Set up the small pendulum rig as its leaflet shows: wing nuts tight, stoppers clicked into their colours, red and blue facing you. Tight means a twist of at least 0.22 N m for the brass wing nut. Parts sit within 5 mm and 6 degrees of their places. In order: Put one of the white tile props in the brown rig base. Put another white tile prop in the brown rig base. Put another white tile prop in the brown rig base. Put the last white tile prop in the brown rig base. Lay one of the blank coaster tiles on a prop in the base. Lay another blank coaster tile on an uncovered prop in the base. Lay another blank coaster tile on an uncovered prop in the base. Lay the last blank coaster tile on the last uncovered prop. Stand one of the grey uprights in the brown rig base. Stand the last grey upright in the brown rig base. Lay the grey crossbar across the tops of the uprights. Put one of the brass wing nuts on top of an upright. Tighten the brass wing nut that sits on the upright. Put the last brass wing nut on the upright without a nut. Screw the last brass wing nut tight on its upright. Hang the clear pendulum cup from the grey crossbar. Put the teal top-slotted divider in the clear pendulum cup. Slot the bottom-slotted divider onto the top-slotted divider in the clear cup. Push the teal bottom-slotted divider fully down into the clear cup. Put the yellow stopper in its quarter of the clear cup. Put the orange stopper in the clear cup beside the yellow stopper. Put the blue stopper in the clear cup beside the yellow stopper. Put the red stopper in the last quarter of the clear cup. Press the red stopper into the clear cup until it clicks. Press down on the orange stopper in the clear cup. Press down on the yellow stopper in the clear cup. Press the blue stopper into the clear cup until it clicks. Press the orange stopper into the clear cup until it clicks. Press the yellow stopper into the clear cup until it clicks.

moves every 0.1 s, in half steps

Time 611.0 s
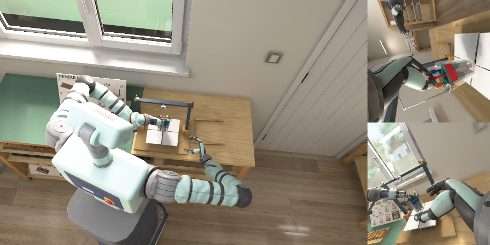C558 R525814414411526539537490592060t513503605i520576605m505575605e571756327 L485820456524563574405500531003t513471605i513448605m505463559e397748453

L498504500
L498504500
L498504498
L498504498
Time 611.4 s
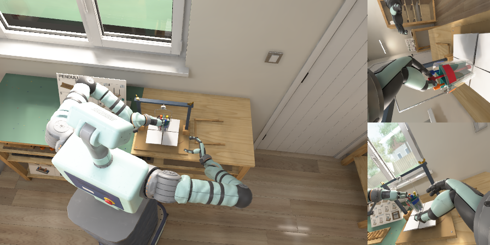C558 R525814414411526539537490592060t513503605i520576605m505575605e571756327 L486822456524564573405500531003t513471605i513448605m505463559e397749453

hold
hold
L496498499
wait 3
L498502498
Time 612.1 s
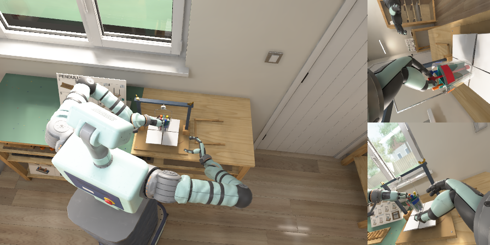C558 R525814414411526539537490592060t513503605i520576605m505575605e571756327 L486822456524564573405500531003t513471605i513448605m505463559e397750453

L498506498
hold
Lt499498499i500501499
Lt500499500i500501500
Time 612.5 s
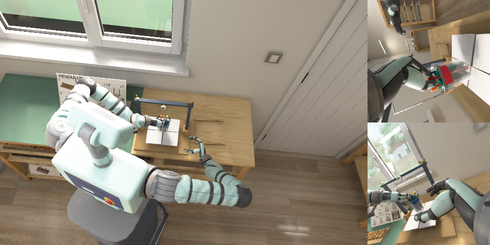C558 R525814414411526539537490592060t513503605i520576605m505575605e571756327 L486823456524564573405500531003t513471605i513448605m505463559e397751453

Lt500501500i500499500
L498498500i500499500
Lt501502500i500498500
Lt501503500i500497500
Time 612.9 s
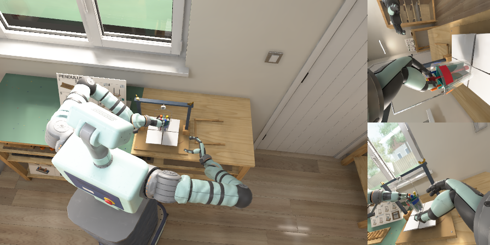C558 R525814414411526539537490592060t513503605i520576605m505575605e571756327 L486824456524564573405500531005t513472605i513447605m505463559e397751453

Lt500503500
Lt500503500i500499500m500500501
Lm500500502
hold
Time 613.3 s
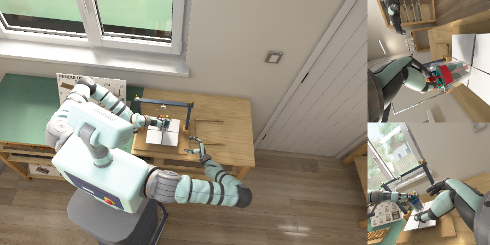C558 R525814414411526539537490592060t513503605i520576605m505575605e571756327 L486824456524564573405500531009t513476605i513445605m505463560e397751453

hold
Lm500500501
hold
hold
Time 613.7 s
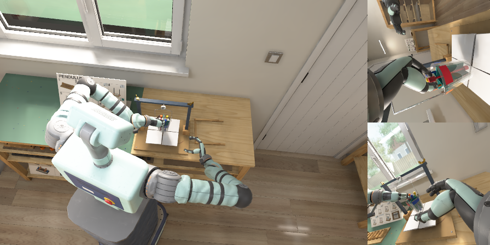C558 R525814414411526539537490592060t513503605i520576605m505575605e571756327 L486824456524564573405500531009t513476605i513445605m505463562e397751453

Lm500500501
R489498510500508502500t500494500i500506500m500506500 L495494493498500498500
R474498530499522506500t500489499i500511500m500512500 L493486481494500499500
R462512544499528508500t500488498i500511499m500513499 L490480475492500499500
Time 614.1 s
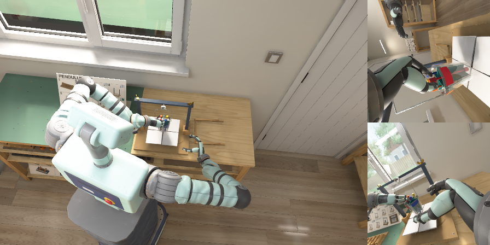C558 R523814417414524545544491589072t513497605i520583606m505581606e570760327 L485823454524566571405502531009t513476605i513445605m505463562e396750453

R455542553499526506500i500507499m500508500 L488476475492500499500
R452562560499522506500t500496499m500504500 L488470473
R452568562499520506500 L485466468508500499500e502486502
R452570560499520504500 L471464466512498500500
